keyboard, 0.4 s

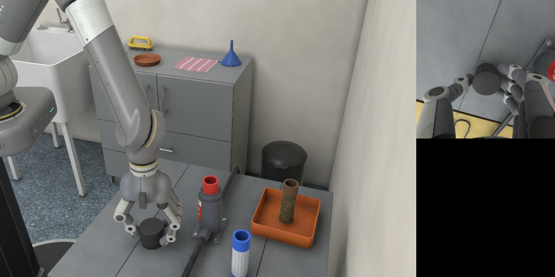R -137 655 659, 0 100 0, 100 0 2, 52, tips 0 -37 176, 30 33 178, 0 39 179, -30 33 178. Camera 696, 0 52 85, 100 0 0

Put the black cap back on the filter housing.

> r7 q1 x17 thumb 0 16 -6 index 0 -11 -3 middle 0 -17 -5 ring 0 -11 -3
